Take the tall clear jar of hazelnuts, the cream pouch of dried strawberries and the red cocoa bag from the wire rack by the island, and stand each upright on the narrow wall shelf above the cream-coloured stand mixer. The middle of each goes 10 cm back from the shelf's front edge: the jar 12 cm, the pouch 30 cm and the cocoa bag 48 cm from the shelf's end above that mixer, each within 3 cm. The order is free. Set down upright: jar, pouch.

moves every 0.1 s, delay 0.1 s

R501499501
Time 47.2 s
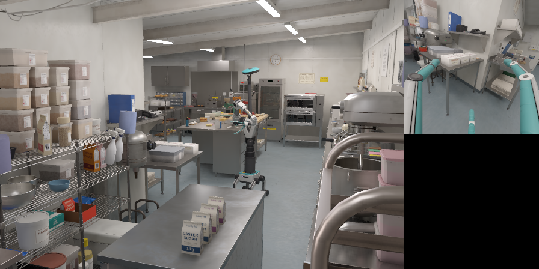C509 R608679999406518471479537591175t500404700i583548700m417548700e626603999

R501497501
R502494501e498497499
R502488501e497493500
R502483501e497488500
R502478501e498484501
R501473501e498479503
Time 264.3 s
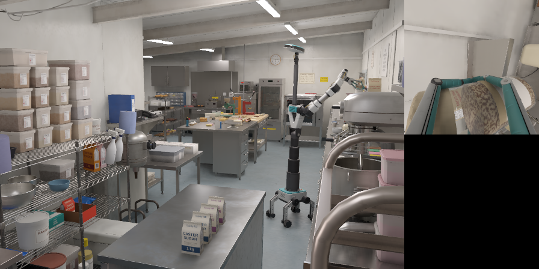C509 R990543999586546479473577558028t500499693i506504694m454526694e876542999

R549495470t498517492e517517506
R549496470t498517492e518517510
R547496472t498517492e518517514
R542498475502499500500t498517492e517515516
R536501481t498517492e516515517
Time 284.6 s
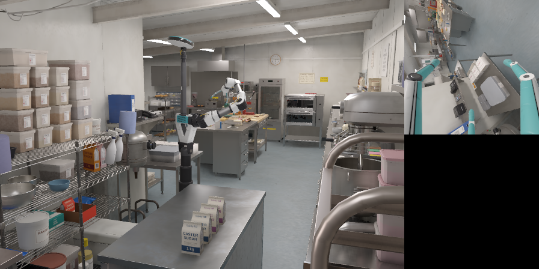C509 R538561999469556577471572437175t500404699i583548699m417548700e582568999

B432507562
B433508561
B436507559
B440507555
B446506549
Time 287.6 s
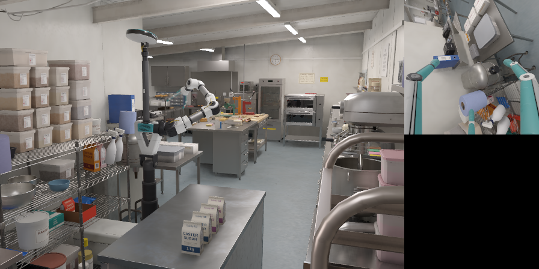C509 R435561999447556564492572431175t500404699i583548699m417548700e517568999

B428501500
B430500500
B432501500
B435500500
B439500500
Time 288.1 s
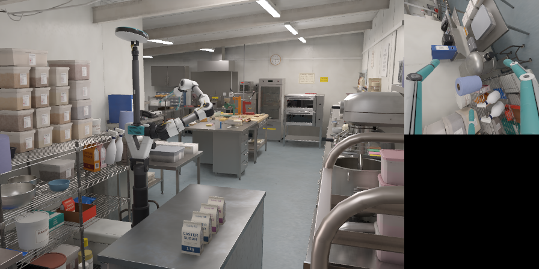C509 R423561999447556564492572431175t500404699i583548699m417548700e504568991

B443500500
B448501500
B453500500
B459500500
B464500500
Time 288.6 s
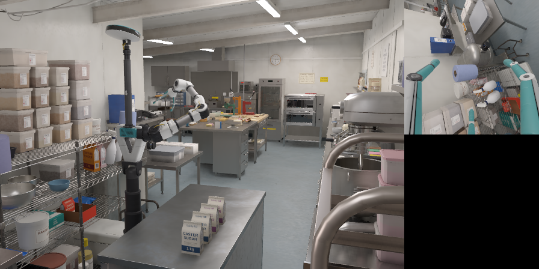C509 R413561999447556564492572431175t500404699i583548699m417548700e495568966

B470500500
B476500500
B483500500
B489500500
hold
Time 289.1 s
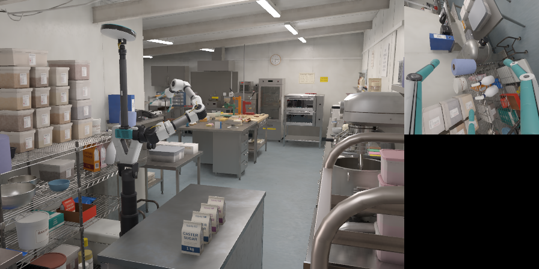C509 R410561999447556564492572431175t500404699i583548699m417548700e491568955

B494502500
B486506500
B475509500
B466513500
B457516500
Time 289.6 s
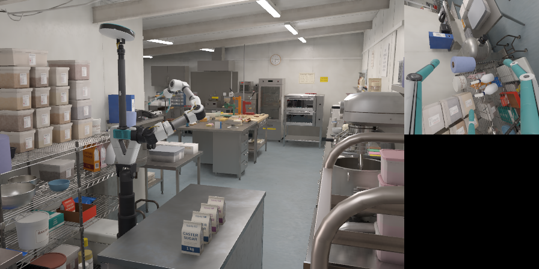C509 R404561999446556564492572431175t500404699i583548699m417548700e485568947

B449519500
B443520500
B438522500
B435522500
B435523500
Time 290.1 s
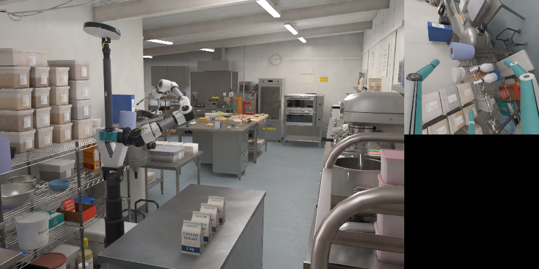C509 R382561999447556564492572431175t500404699i583548699m417548700e464568923

B436523500
B438522499
B443520499
B449518500
B457516500
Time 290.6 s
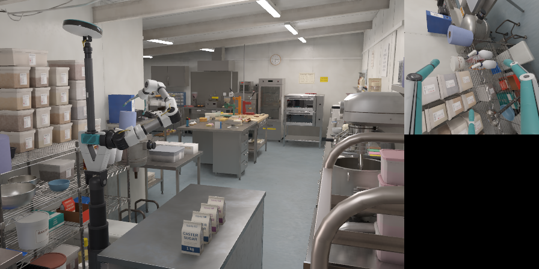C509 R361560999447556564492572431175t500404699i583548699m417548700e443568897

B465512500
B475509500
B486505500
hold
hold
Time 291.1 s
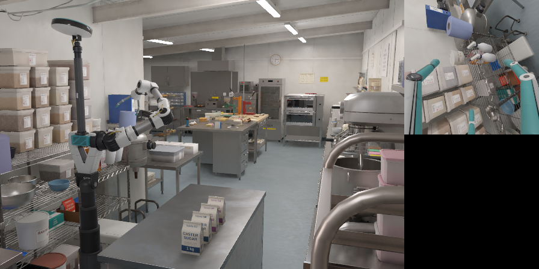C509 R353561994447556564492572431175t500404699i583548699m417548700e435569887

hold
hold
hold
hold
hold
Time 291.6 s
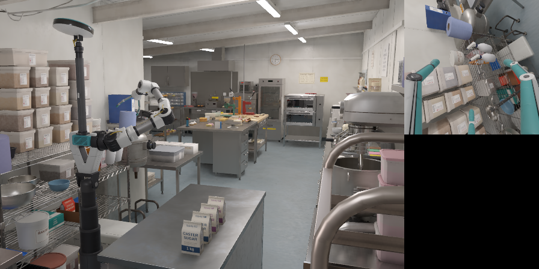C509 R354561995447556564492572431175t500404699i583548699m417548700e435568888

hold
hold
hold
R498500499
R498505499e504516505
R498512499e505529511
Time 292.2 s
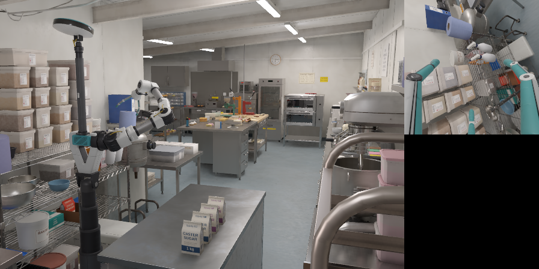C509 R354561995447556564492572431175t500404699i583548699m417548700e435569888

R498521500e505540515
R499527500e505545514
R498529500e504544511
R498528498e504543509
R498526499e503539508
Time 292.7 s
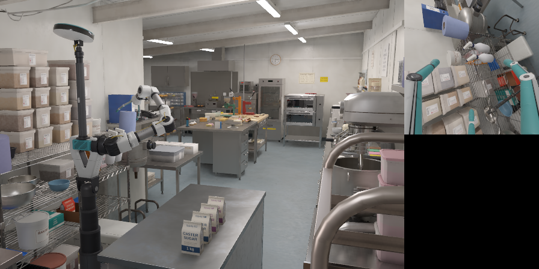C509 R354573995447556564492572431175t500404699i583548699m417548700e437586895

R498525499e503537507
R498522500e502534507
R498522499e502533506
R498521499e501532506
R498524499e502536508
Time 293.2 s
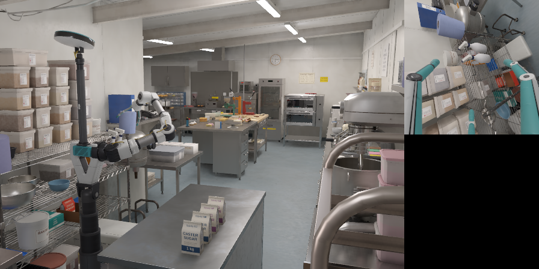C509 R354584995447556564492572431175t500404699i583548699m417548700e437600899

R498522499e501534508
R498521499e501535510
R498517499e500532511
R497511499e499527511
Re499516508
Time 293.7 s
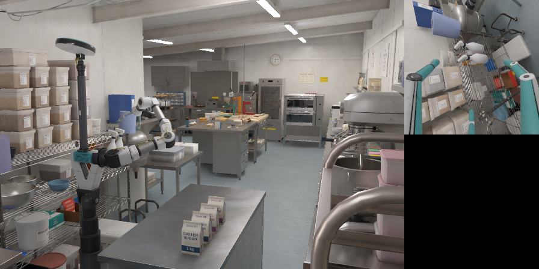C509 R354592995447556564492572431175t500404699i583548699m417548700e437613904

R497500499
hold
hold
hold
R498502499
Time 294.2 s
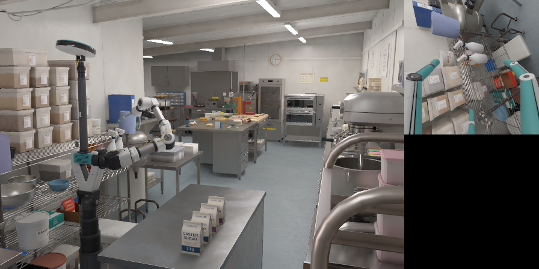C509 R354592995447556564492572431175t500404699i583548699m417548700e436614905

R495508498501499500500
R492517495503497500500
R488529493505495500500
R485539491506494500500
R482548489507493500500
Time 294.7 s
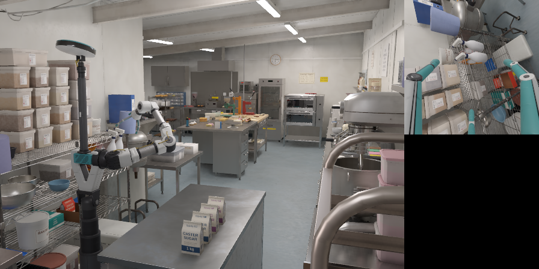C509 R351601993444553564495575434175t500404699i583548699m417548700e439621902

R480553488508492499500
R479556487508491499500
R478557487509491500500
R478557487509491500500
R478557487509491500500e507535471
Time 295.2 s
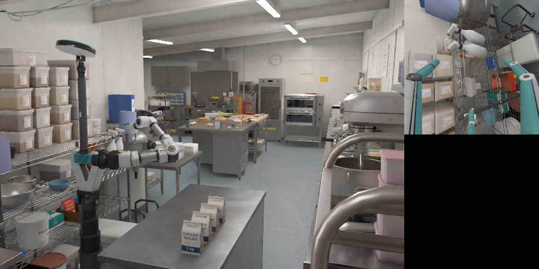C509 R341627987436544563504584445175t500404699i583548699m417548700e444638893

R478556488508490500500e505531473
R478557488508491500500e504533473
R479557488508491500500e502534475
R478557488509491500500e500533477
R478557488509491499500
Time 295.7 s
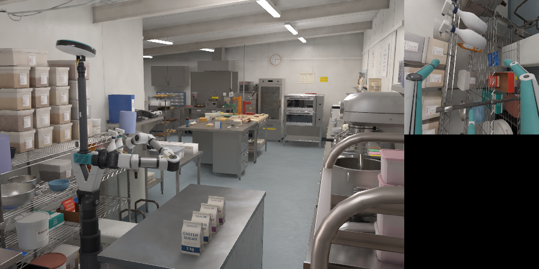C509 R333649983428537559510589456175t500404699i583548699m417548700e445651883

R478557488509491499500
R478557488508491499500
R479556488508491500500
R478556488508491500500
R478557490508492500500
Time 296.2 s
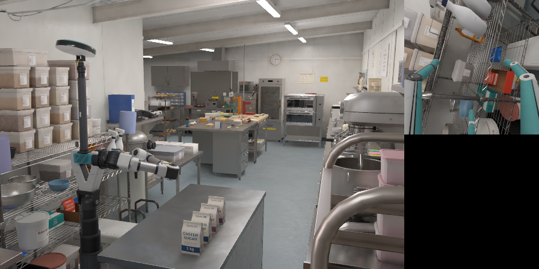C509 R324673978421530553516594470175t500404699i583548699m417548700e443666878

R477557493508492500500
R477557497507493501500
R477556502507494501500
R477556506506494502500
R477556509505495502500
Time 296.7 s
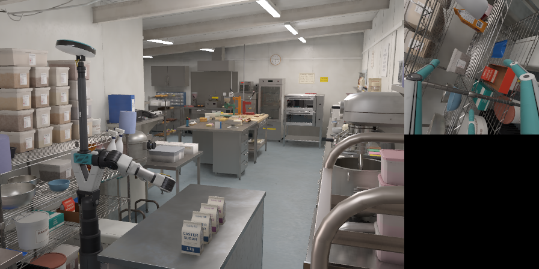C509 R314698977415523547517597482175t500404699i583548699m417548700e434688876

R477556511504495502500
R477556512504495502500e464547499
R477556513504495502500
R477556513504496502500
R477556513504496502500
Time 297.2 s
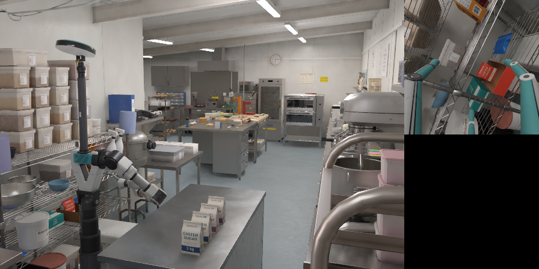C509 R305722982410517541514598489175t500404699i583548699m417548700e417710877

R477556513504496502500
R478555513503496502500
R480550512503496502500
R482544510503496502500
R486533507
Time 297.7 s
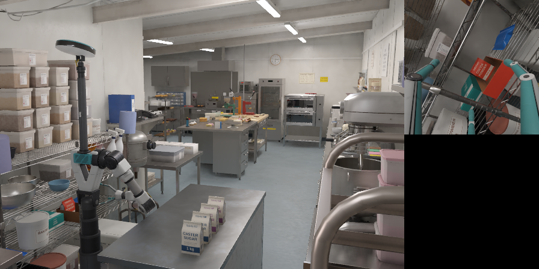C509 R296745987407511536510599495175t500404699i583548699m417548700e398724880

R490524505
R494513503501499500500
hold
hold
hold
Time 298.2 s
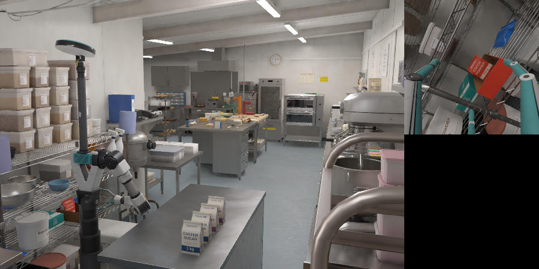C509 R293751988406510534509600497175t500404699i583548699m417548700e393726882

hold
hold
hold
R500500500
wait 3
R491500502
R482501505
